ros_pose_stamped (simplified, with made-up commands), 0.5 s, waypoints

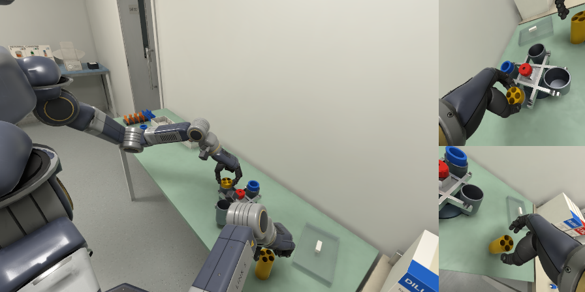R 526 -255 113, 0 1 -100, 100 -1 0, 62, tips 15 9 124, 24 85 125, 6 85 125, -10 40 66, -22 39 59. L 562 36 129, -1 -1 -100, -86 51 0, 36, tips 15 -20 124, 24 -71 125, 7 -71 125, -10 -43 56, -22 -42 51. Base. Camera 212 -481 657, 44 74 -51, 88 -48 5
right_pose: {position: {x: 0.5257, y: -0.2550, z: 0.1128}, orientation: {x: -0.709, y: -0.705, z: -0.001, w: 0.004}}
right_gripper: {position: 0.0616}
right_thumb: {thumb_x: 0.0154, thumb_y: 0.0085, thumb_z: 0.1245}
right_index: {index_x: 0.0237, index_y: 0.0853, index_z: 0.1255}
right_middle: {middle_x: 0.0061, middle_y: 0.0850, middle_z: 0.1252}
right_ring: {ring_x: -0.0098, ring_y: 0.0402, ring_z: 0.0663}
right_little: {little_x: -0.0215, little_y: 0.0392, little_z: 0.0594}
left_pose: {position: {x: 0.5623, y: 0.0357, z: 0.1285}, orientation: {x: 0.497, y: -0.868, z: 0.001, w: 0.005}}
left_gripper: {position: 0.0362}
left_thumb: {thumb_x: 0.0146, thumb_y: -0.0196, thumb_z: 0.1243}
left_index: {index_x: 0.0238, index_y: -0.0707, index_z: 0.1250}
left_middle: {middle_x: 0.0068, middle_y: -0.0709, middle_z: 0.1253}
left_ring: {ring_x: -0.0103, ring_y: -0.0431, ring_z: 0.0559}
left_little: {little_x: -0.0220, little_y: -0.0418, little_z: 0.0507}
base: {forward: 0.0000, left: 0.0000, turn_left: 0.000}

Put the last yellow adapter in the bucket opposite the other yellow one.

right_pose: {position: {x: 0.5251, y: -0.2558, z: 0.0902}, orientation: {x: -0.710, y: -0.704, z: 0.000, w: -0.002}}
right_gripper: {position: 0.0619}
right_thumb: {thumb_x: 0.0157, thumb_y: 0.0078, thumb_z: 0.1244}
right_index: {index_x: 0.0237, index_y: 0.0851, index_z: 0.1255}
right_ring: {ring_x: -0.0105, ring_y: 0.0403, ring_z: 0.0659}
right_little: {little_x: -0.0213, little_y: 0.0392, little_z: 0.0594}
left_pose: {position: {x: 0.5624, y: 0.0357, z: 0.1288}, orientation: {x: 0.497, y: -0.868, z: 0.001, w: 0.005}}
left_gripper: {position: 0.0214}
left_thumb: {thumb_x: 0.0161, thumb_y: -0.0425, thumb_z: 0.1185}
left_index: {index_x: 0.0223, index_y: -0.0598, index_z: 0.1223}
left_middle: {middle_x: 0.0066, middle_y: -0.0606, middle_z: 0.1221}
left_ring: {ring_x: -0.0107, ring_y: -0.0426, ring_z: 0.0556}
left_little: {little_x: -0.0215, little_y: -0.0414, little_z: 0.0509}
base: {forward: 0.0000, left: 0.0001, turn_left: 0.000}
